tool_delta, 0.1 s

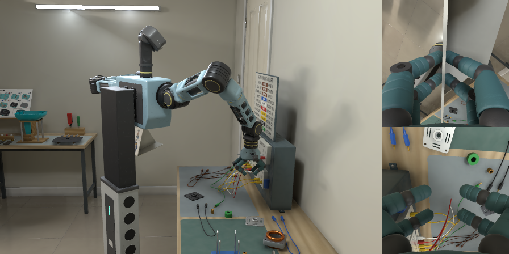R 260 520 1430, -1 100 8, -99 0 -11, 31, tips 19 -23 109, 19 24 109, -19 24 109, -19 -24 109. L -366 352 2194, -20 97 -15, 78 25 57, 0, tips 19 4 129, 19 -9 129, -19 -9 130, -19 3 129. Base. Camera 713, 0 21 98, 100 -1 0

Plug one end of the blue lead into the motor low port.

R500500500500500500501t500499500i500501500m500500500r500500500 L500500499500500500500t500482490i501532476m501538467r500466473 B489463500
